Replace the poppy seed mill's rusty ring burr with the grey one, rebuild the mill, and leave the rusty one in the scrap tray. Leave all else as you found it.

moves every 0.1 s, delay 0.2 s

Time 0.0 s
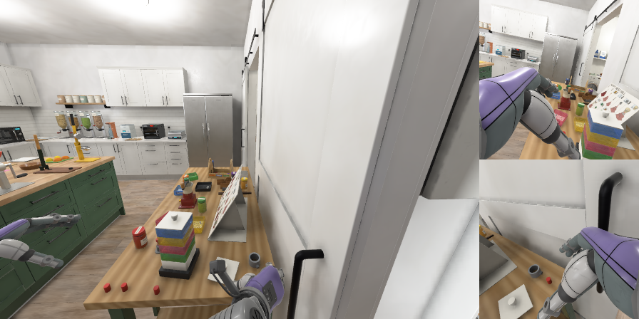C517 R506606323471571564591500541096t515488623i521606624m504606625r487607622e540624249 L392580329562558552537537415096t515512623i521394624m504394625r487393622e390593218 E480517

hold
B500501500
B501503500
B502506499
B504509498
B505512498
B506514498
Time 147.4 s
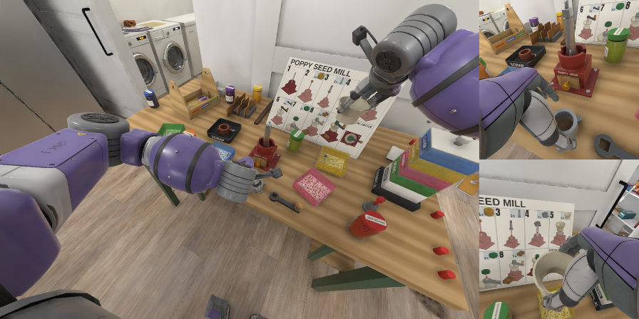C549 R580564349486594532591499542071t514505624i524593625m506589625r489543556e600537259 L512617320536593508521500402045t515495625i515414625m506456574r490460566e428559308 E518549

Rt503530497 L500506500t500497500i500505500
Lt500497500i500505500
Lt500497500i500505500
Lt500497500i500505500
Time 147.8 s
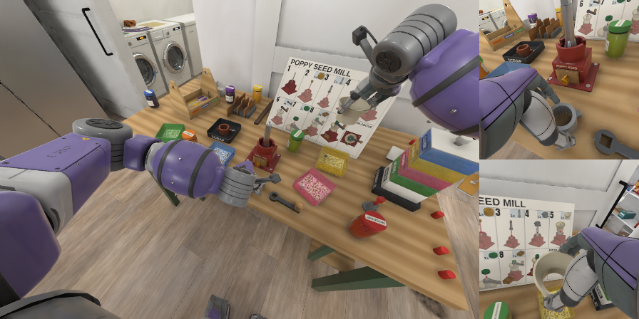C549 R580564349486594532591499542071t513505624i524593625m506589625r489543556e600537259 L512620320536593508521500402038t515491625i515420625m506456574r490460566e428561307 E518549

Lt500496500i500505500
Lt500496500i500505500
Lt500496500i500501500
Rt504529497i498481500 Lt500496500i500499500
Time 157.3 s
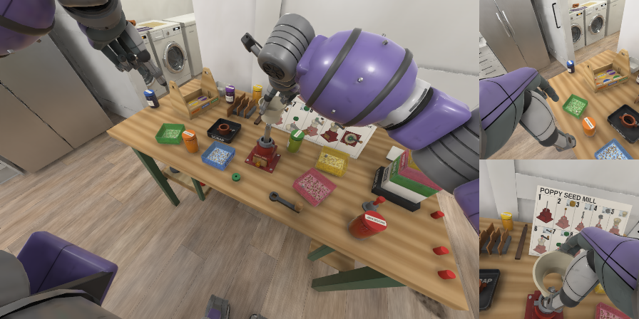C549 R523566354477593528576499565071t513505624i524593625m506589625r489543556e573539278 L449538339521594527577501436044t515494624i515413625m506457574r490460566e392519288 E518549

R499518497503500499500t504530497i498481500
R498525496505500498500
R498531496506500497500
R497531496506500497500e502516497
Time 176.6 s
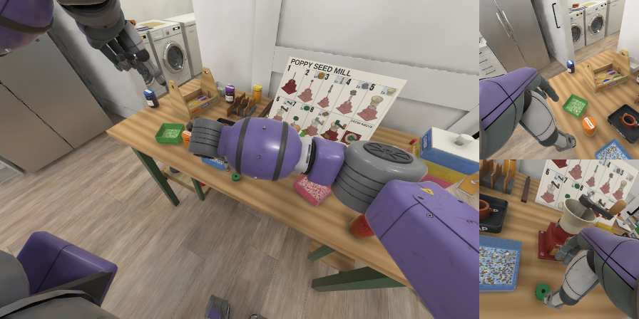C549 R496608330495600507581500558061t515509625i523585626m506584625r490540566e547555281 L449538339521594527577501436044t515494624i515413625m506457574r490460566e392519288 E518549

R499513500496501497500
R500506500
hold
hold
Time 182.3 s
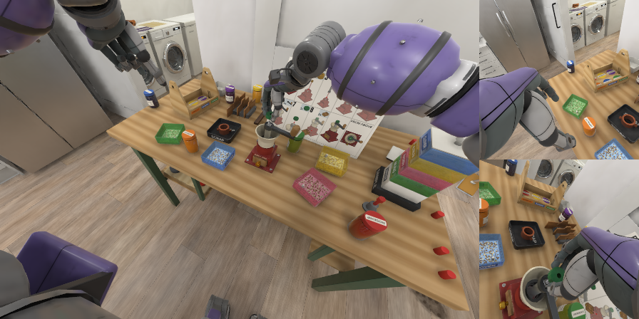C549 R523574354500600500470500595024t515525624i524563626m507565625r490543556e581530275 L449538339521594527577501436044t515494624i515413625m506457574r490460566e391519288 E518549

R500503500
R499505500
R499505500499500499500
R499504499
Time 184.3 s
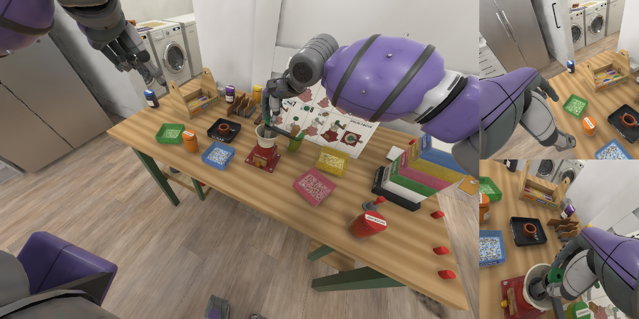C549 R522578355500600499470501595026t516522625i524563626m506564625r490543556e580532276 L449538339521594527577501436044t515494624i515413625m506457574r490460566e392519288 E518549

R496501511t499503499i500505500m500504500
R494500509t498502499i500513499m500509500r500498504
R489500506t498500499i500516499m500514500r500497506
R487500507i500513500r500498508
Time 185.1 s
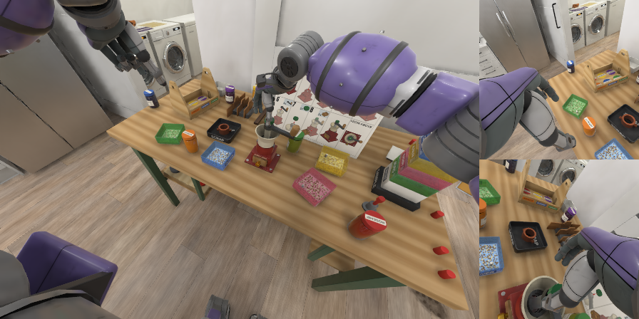C549 R517579361500600499470501595064t517503624i524582626m506581625r490540564e571533280 L449538339521594527577501436044t515494624i515413625m506457574r490460566e392519288 E518549

R511500512501500500500t494510500
R516501508t490507500
R519501504t487503500
R517502498t487496500
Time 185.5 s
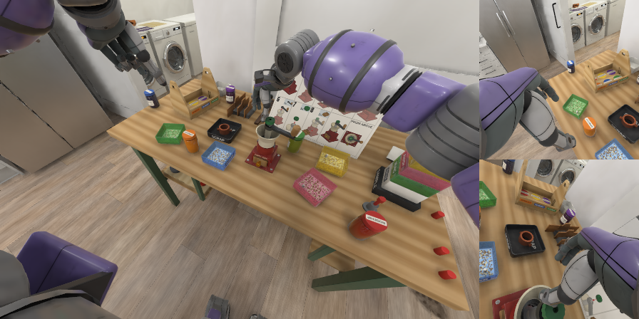C549 R518578365500600500470500596052t523515624i524582626m506582625r490540565e569533281 L449538339522594527577501436044t515494624i515413625m506457574r490460566e392519288 E518549

R514502492t491490500e516498494
R507501488t495488500
R501500487t500487500
R496500489t504492500
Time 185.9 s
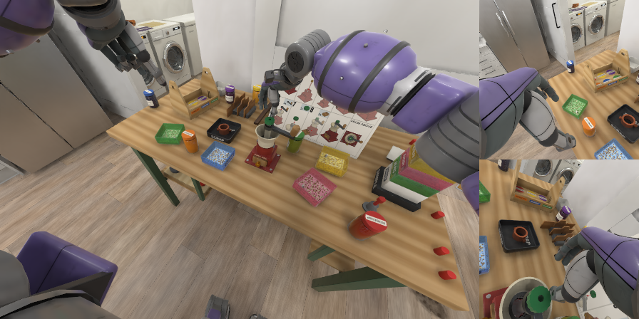C549 R524579364500600500470500595051t509517624i524582626m506582625r490540565e574533278 L449538339521594527577501436044t515494624i515413625m506457574r490460566e391519287 E518549

R491501490t506494501
R487500493t508497501
R485499498t509500501
R485500503t509503501
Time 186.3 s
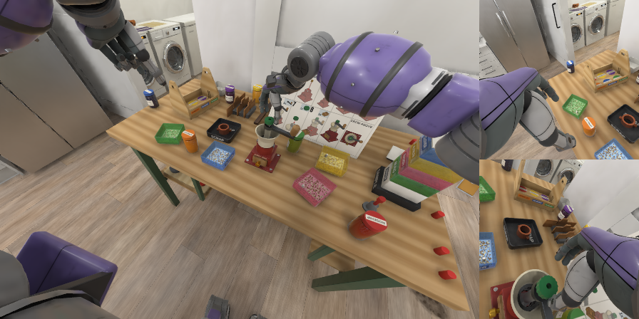C549 R522579360501600500470500595061t508506624i524582626m506582625r490540565e576532277 L449538339521594527577501436044t515494624i515413625m506457574r490460566e391519288 E518549

R488500508t508506501
R492500511t505509500
R498500513t502510500
R504500513t499511500
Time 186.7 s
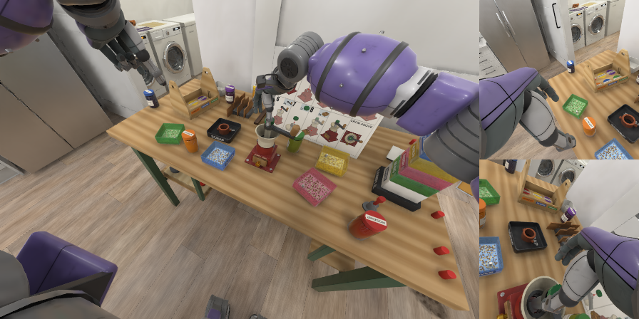C549 R517579360501600500470501595066t517501624i524582626m506582625r490540565e572533279 L449538339521594527577501436044t515494624i515413625m506457574r490460566e391519288 E518549

R510500512t496510500
R515500508t493508500
R518501504t490504500
R518501499t488498500
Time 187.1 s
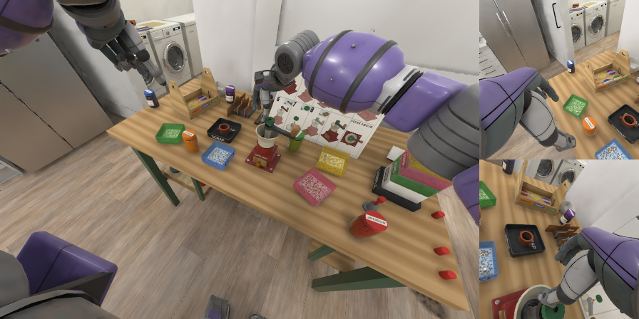C549 R517578365500600500470500595056t525511624i524582626m506582625r490540565e569533281 L449538339522594527577501436044t515494624i515413625m506457574r490460566e392519288 E518549

R516502493t486491500
R509503488t489486500
R503502486t494482501e513497494
R496501487t500484500
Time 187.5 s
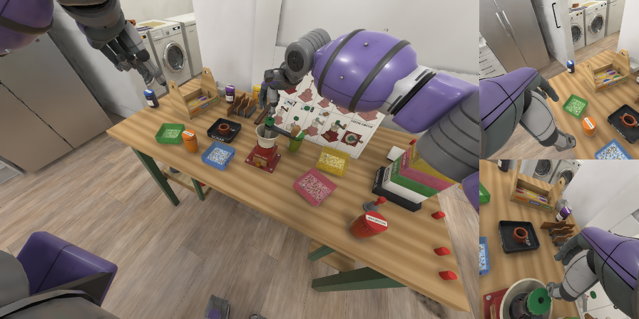C549 R524578364500600500470500596045t512522623i524582626m506582625r490540565e574533278 L449538339521594527577501436044t515494624i515413625m506457574r490460566e391519287 E518549

R491500489t503488500
R492501494t505494500
R496500498t506498501
Rt506501501
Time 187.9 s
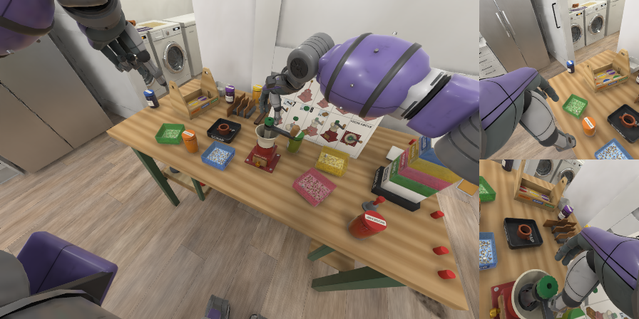C549 R522579359500600500470500595064t509504623i524582626m506582625r490540565e576533278 L449538339521594527577501436044t515494624i515413625m506457574r490460566e391519288 E518549

Rt505503501
Rt503504501
Rt502505500
Rt502506500
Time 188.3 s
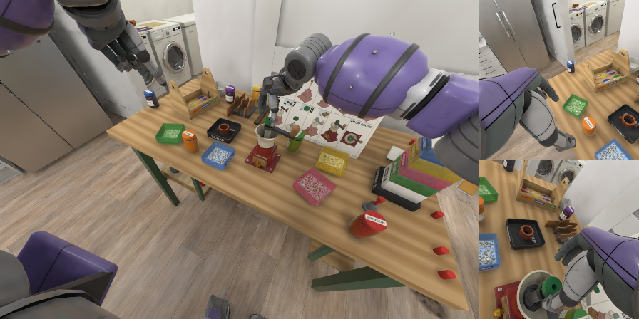C549 R521579359500600500470500595064t515503624i524582626m506582625r490540565e576533278 L449538339521594527577501436044t515494624i515413625m506457574r490460566e391519288 E518549

Rt502507500
Rt502508500
R498500501t502509500
R493500501t502509500
R488499503t502510500
R486499506t502511500
R489499510t501513500
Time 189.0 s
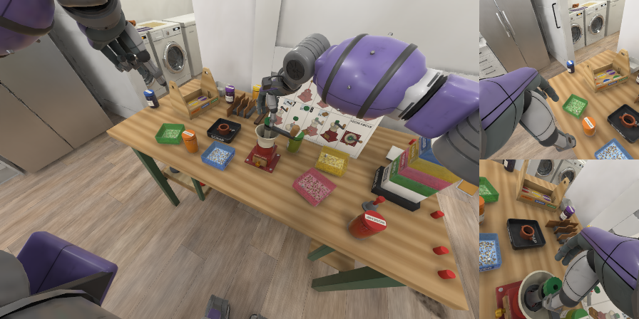C549 R519579359500600499470501595063t516504624i524582626m506582625r490540565e574533278 L449538339521594527577501436044t515494624i515413625m506457574r490460566e391519288 E518549

R495500513t499514500
R501500514
R508501512t496507500
R512501510t494503500
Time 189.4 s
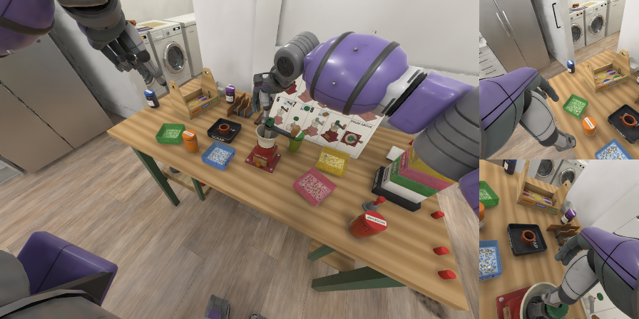C549 R516579363500600500470500595054t520513624i524582626m506582625r490540565e570533280 L449538339521594527577501436044t515494624i515413625m506457574r490460566e392519288 E518549

R515501505t492499500
R516501501t492494500
R515502495t493490500 L501500500
R511502490t495487500
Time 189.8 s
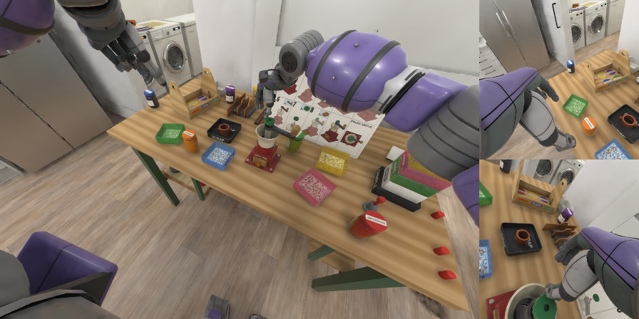C549 R520579366500600500470500595045t517522624i524582626m506582625r490540565e569533280 L449538339522594527577501436044t515494624i515413625m506457574r490460566e392519288 E518549

R506502487t498485500
R499502486t501485500
R493501488t503488500e507497497
R489501491t506491500e502496500
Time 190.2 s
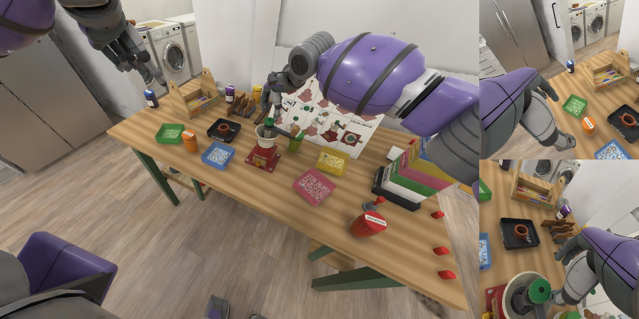C549 R524579362500600500470500595054t509513624i524582626m506582625r490540565e574534278 L449538339521594527577501436044t515494624i515413625m506457574r490460566e391519288 E518549

R486500495t507496501
R485499499t507500501
R487500505t505504501
R491501509t504506501
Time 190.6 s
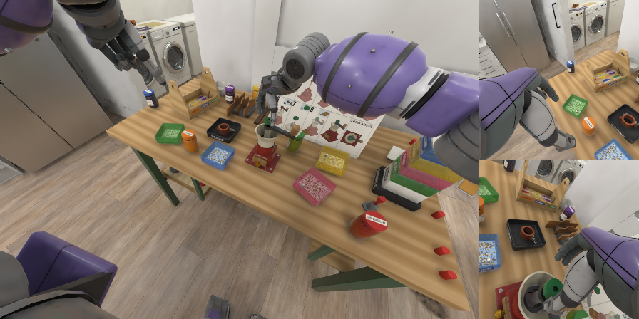C549 R519579359500600500470500595067t513501624i524582626m506582625r490540565e575532278 L449538339521594527577501436044t515494624i515413625m506457574r490460566e391519288 E518549

R496500511t502508501
R501500512t500510501
R507501512t498511500
R512501511t494511500
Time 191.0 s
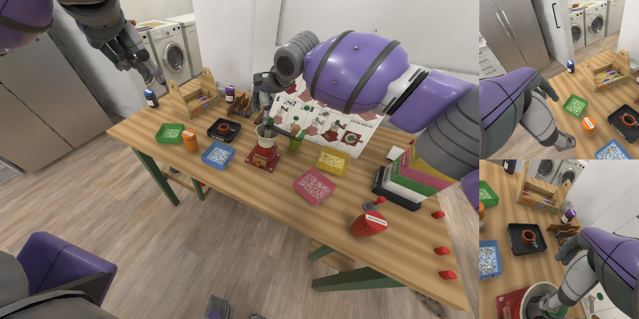C549 R516579363500600500470501595065t521502625i524582626m506582625r490540565e569532280 L449538339521594527577501436044t515494624i515413625m506457574r490460566e392519288 E518549

R517501507t491509499
R519501502
R519502496t486499500
R514502491t487492500
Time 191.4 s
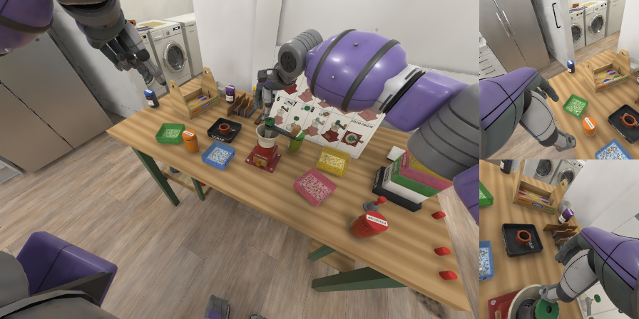C549 R521578366500600500471500596046t522521623i524582626m506582625r490540565e570533280 L449538339522594527577501436044t515494624i515413625m506457574r490460566e392519288 E518549

R508503487t490486501
R500502485t495484501
R494501487t500484501
R490500491t504489500e502496499
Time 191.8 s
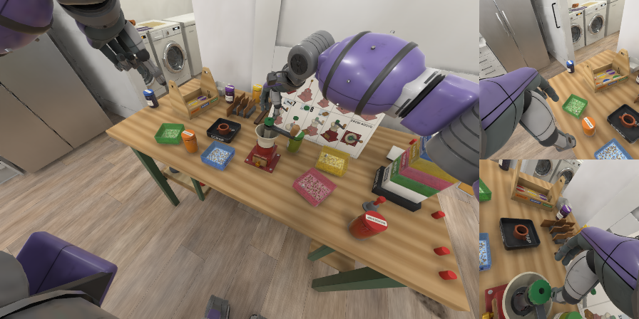C549 R524579362500600500470500595051t508517623i524582626m506582625r490540565e574533278 L449538339521594527577501436044t515494624i515413625m506457574r490460566e391519288 E518549

R487500495t507494500e496496501
R486500499t508498500e492498503
R487500504t508502501e489499505
R489501509t508505501
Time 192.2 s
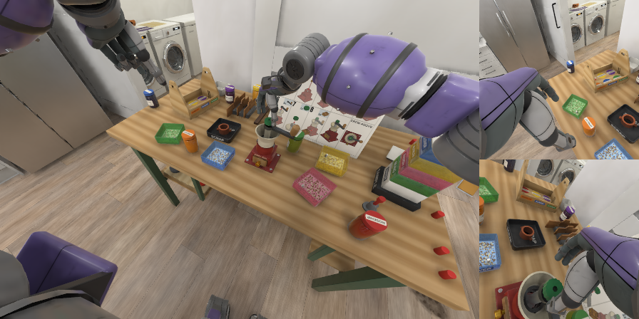C549 R520579359501600500470500595066t508502623i524582626m506582625r490540565e575533278 L449538339521594527577501436044t515494624i515413625m506457574r490460566e391519288 E518549

R495500513t506508501
R501500514t503511500
R507500512t500513500
R512500510t496513500
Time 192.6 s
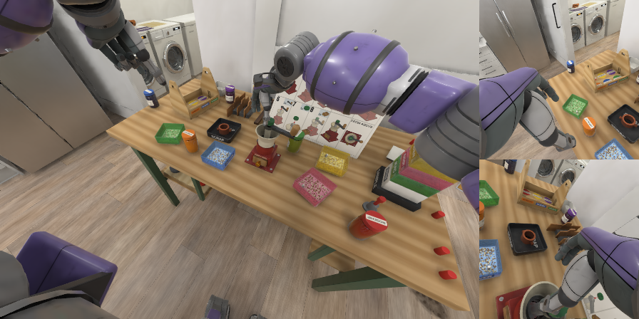C549 R516579363500600499470501595067t521500624i524582626m506582625r490540565e569532280 L449538339522594527577501436044t515494624i515413625m506457574r490460566e392519288 E518549

R517501507t492510500
R519501503t491508500
R520502498t485504500
R517502492t483495501
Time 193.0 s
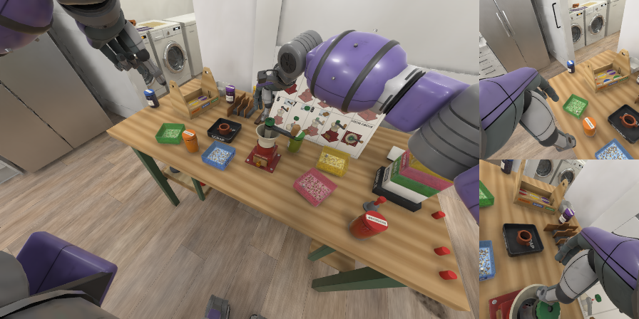C549 R520579365500600500471500596048t528519623i524582626m506582625r490540565e570533280 L449538339522594527577501436044t515494624i515413625m506457574r490460566e392519288 E518549

R511502488t484488501
R502503486t489481501
R495502487t496480501
R491501490t501483500
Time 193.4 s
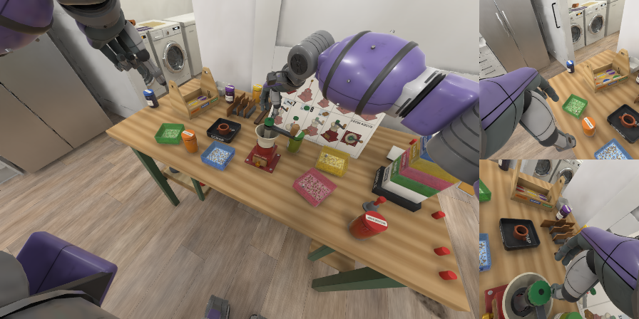C549 R524579362500600500470500595048t506519623i524582626m506582625r490540565e575533278 L449538339521594527577501436044t515494624i515413625m506457574r490460566e391519288 E518549

R493500494t506489500
Rt508495501
Rt508499501
Rt506506501
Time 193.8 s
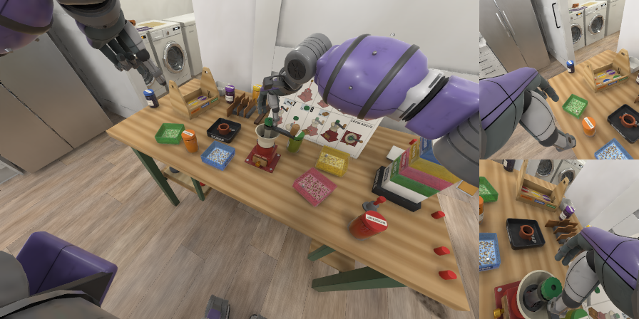C549 R521579359500600500470500595065t508502623i524582626m506582625r490540565e576533277 L449538339521594527577501436044t515494624i515413625m506457574r490460566e392519288 E518549

Rt503509501
Rt502509501
Rt502510500
Rt502510500
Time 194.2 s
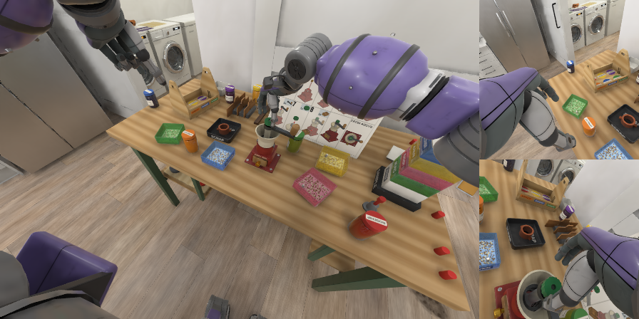C549 R521579359500600500470500595064t514504624i524582626m506582625r490540565e576533277 L449538339521594527577501436044t515494624i515413625m506457574r490460566e391519288 E518549

Rt502511500
Rt502512500
R497500502
R491500502t502513500
R487500503t503514499
R486500507t505516499
R487500511t508519500
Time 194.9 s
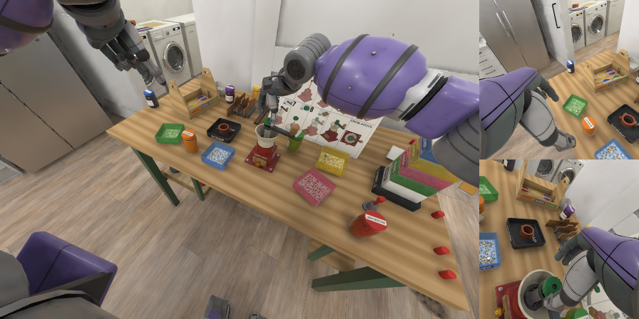C549 R520579359501600500470501595063t512505624i524582626m506582625r490540565e575533278 L449538339521594527577501436044t515494624i515413625m506457574r490460566e391519288 E518549

R490499514t510522500e485497506
R495500517t511527499e487497505
R500500518t511532499
R504499517t509538498
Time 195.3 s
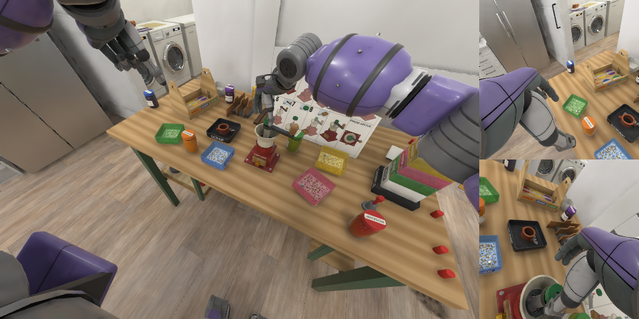C549 R518579361501600499470502595071t510496623i524582626m506582625r490540565e571533280 L449537339521594527577501436044t515494624i515413625m506457574r490460566e391519289 E518549

R507499515t505542496
R508499511t501544496
R508500507t497545495
R507500502t496545495
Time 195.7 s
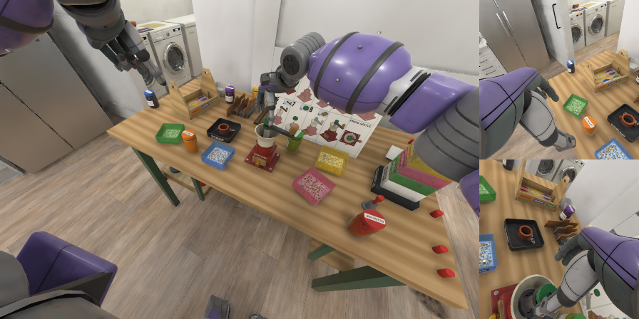C549 R521579364501600498470502595075t523492623i524582626m506582625r490540565e570533281 L449537339521594527577501436044t515494624i515413625m506457574r490460566e391519289 E518549

R503500496t491543494
R500500491t489541494
R499500487t491537494
R500499487t491532494
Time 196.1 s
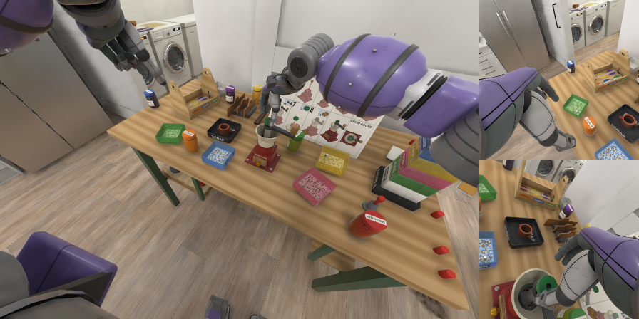C549 R523579360500600499470501595062t526505624i524582626m506582625r490540565e576533278 L449538339522594527577501436044t515494624i515413625m506457574r490460566e391519288 E518549

Rt493524494
R501499501t494516496
Rt495511497
Rt495508498
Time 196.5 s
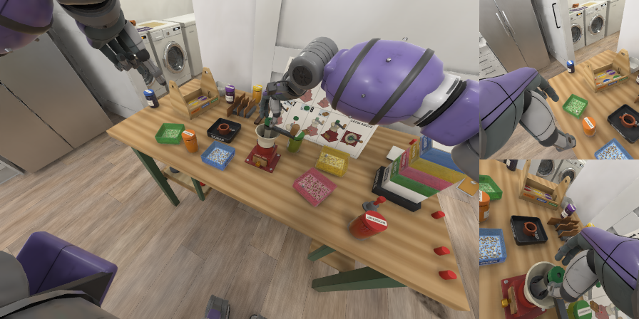C549 R522580354500600500470501595041t516526623i524582626m506582625r490540565e580533275 L449538339521594527577501436044t515494624i515413625m506457574r490460566e391519288 E518549

Rt495505499
Rt495503499
Rt495501500
Rt496499500
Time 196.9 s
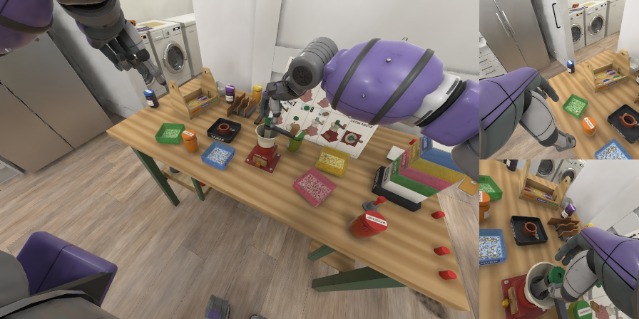C549 R522580354500600500470500595043t514524623i524582626m506582625r490540565e580533275 L449538339522594527577501436044t515494624i515413625m506457574r490460566e392519288 E518549

R501499502t497497500
Rt499495500
Rt500494500
Rt503493501
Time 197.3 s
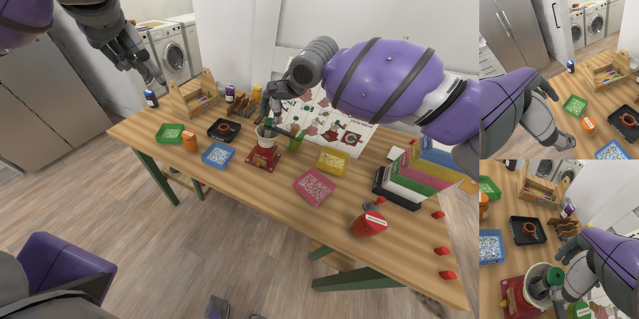C549 R523579354500600500470500595046t511521624i524582626m506582625r490540565e580533275 L449538339521594527577501436044t515494624i515413625m506457574r490460566e391519288 E518549

Rt504499501
R501501499t504505501i500495500m500496501
Rt502505500
R501501499t501504500i500495500m500495500
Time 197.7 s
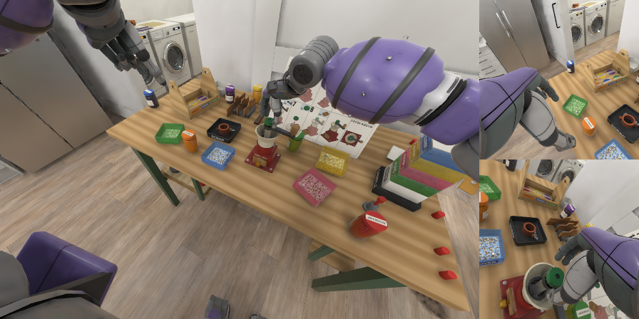C549 R523579354500600500470500595049t514517625i524581626m506581625r490540565e580533275 L449538339521594527577501436044t515494624i515413625m506457574r490460566e392519288 E518549

Rt500504500i500495500m500494500
Ri500495500m500494500
Rt500504500i500494500m500495500
Rt500504500i500494500m500494500
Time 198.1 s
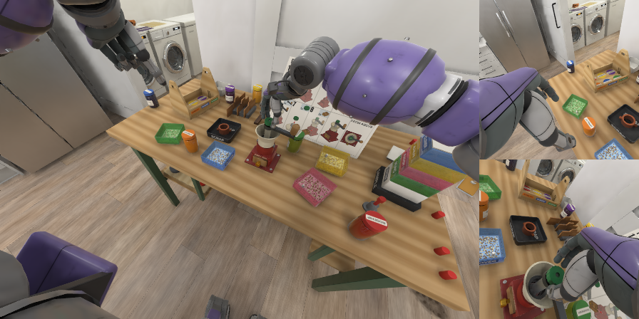C549 R523579354500600500470500595037t515522625i524574626m506574626r490540565e581533275 L449538339521594527577501436044t515494624i515413625m506457574r490460566e392519288 E518549

Rt500500499i500494500m500494500
Rt500499500i500494500m500494500
R500500500i500494500m500494500
Ri500494500m500494500
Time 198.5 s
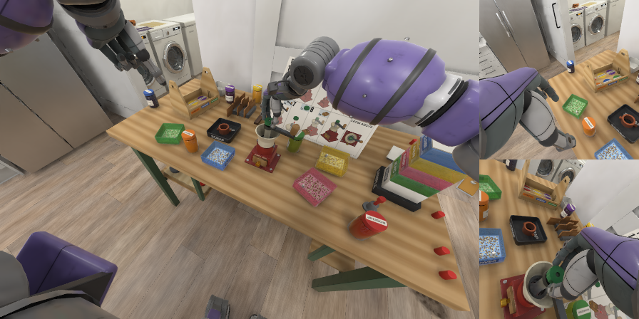C549 R523579354500600500470500595030t515523624i524568626m506568626r490540565e581533275 L449538339521594527577501436044t515494624i515413625m506457574r490460566e392519288 E518549

Rt500502499i500498499m500499499
Rt502519495i499491497m500492496r500501499
Rt503533489i497484494m499485493r500500497
Rt505541483i497479492m499480491
Rt504539483r500500497
Rt504539483i496478491m499480490r500500497
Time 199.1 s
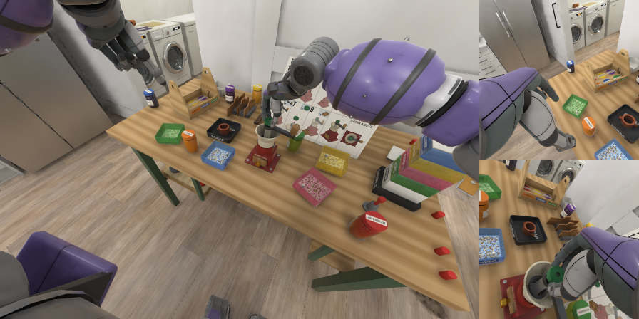C549 R523580354500600500470500595023t515526624i524564625m506563625r490540564e581533275 L449538339521594527577501436044t515494624i515413625m506457574r490460566e391519288 E518549

R500499500500504500500
R500499500500511500500r500500497e497494501
R501500500500518500500
R502500501500525500500i498477491r500501497
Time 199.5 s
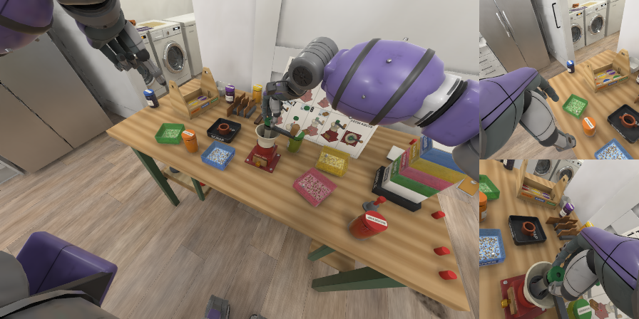C549 R523580354500600500474500597022t513526624i522564625m503562625r490540560e581533275 L449538339521594527577501436044t515494624i515413625m506457574r490460566e392519288 E518549

R502500500500529500500t509539482
R502499500500530499500
R503499500500530499500t513539483i499479492r500501499e481494509
R504499499500530500500
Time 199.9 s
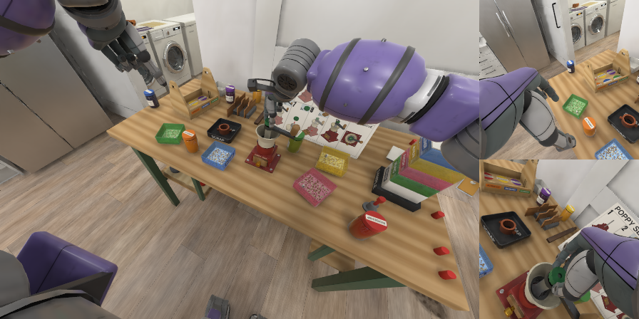C549 R522580354499600500509500600022t507527623i522562625m502564625r490541557e577532277 L449538339521594527577501436044t515494624i515413625m506457574r490460566e392519288 E518549

R503499499500524500500t516539483i497481492m503479490r500501499
hold
Rt517538483i493480491r500501499
hold
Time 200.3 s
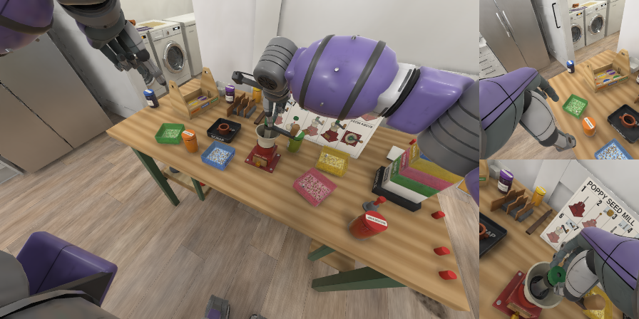C549 R523580354500600500544500590020t507528623i526562625m507563625r490542556e570530280 L449538339521594527577501436044t515494624i515413625m506457574r490460566e392519288 E518549

Rt515539482i496477490
R496499500500504500500
R496499499500511500500t517540482
R496499499500519500500
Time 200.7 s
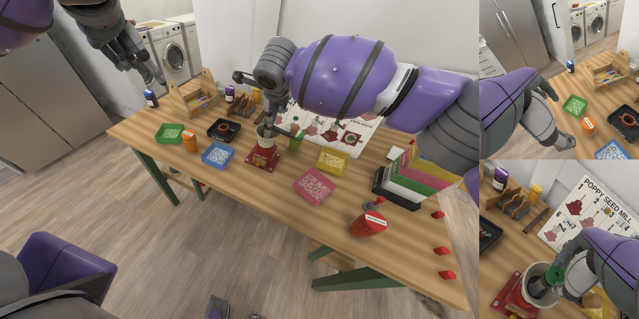C549 R524580354500600500547500588021t509527623i523563625m510562625r490543555e568530280 L449538339521594527577501436044t515494624i515413625m506457574r490460566e391519288 E518549

R496499499500526500500e473497507
R495499499500529500500t519540481e468497508
R494499499500530500500e465500507
R494499498500523501500t523539481m494480489
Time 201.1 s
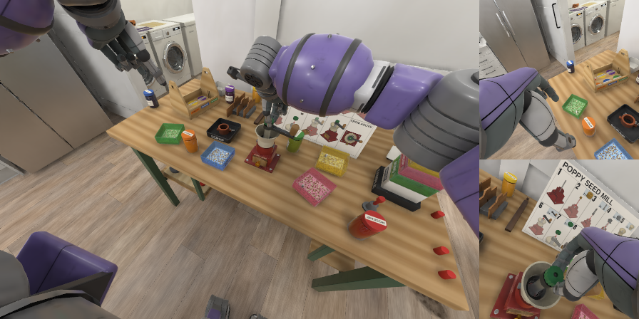C549 R524580354500600500574500567018t505529623i522562625m510561625r490543555e559530283 L449538339521594527577501436044t515494624i515413625m506457574r490460566e391519288 E518549

R493499499500512501500
Rt513534485i498480492m495485493
hold
R498500501500500500500
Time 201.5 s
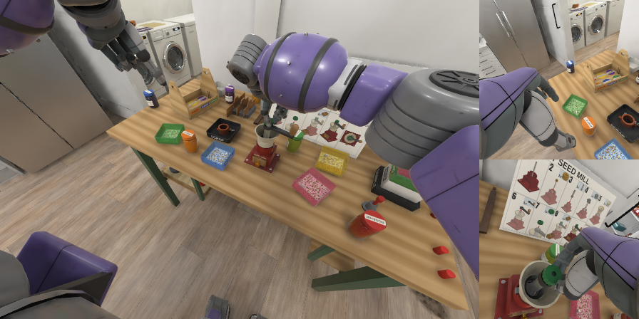C549 R524580353500600500587500550013t506532622i522562625m510558623r490543555e553531285 L449538339521594527577501436044t515494624i515413625m506457574r490460566e391519288 E518549

Rt515530486i498478491
Rt515533485i498475491m499486494
hold
hold
